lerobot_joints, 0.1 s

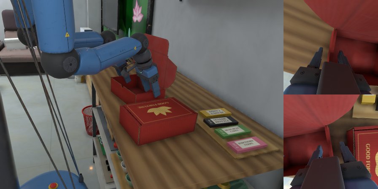R joints -17 -5 105 -6 -78 16, 476 -124 82, 38 0 -92, 0 -100 0, 60. L joints -17 -6 102 -5 -70 17, 478 113 61, 43 -4 -90, -2 -100 4, 52. Torso joints 751. Base. Camera -58 -802 431, 53 75 -39, 83 -55 7
{"right_j1.pos": -16.5, "right_j2.pos": -5.1, "right_j3.pos": 105.0, "right_j4.pos": -6.4, "right_j5.pos": -78.2, "right_j6.pos": 16.4, "right_grip.pos": 64, "left_j1.pos": -17.1, "left_j2.pos": -6.3, "left_j3.pos": 101.5, "left_j4.pos": -5.1, "left_j5.pos": -70.2, "left_j6.pos": 17.3, "left_grip.pos": 55, "t1.pos": 750.9, "forward.pos": 0.0, "left.pos": 0.0, "turn_left.pos": 0.0}

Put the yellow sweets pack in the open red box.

{"right_j1.pos": -11.9, "right_j2.pos": -4.0, "right_j3.pos": 111.0, "right_j4.pos": -3.5, "right_j5.pos": -90.3, "right_j6.pos": 11.2, "right_grip.pos": 64, "left_j1.pos": -14.5, "left_j2.pos": -3.9, "left_j3.pos": 106.0, "left_j4.pos": -0.4, "left_j5.pos": -82.2, "left_j6.pos": 14.2, "left_grip.pos": 55, "t1.pos": 750.8, "forward.pos": 0.0, "left.pos": 0.1, "turn_left.pos": 0.0}
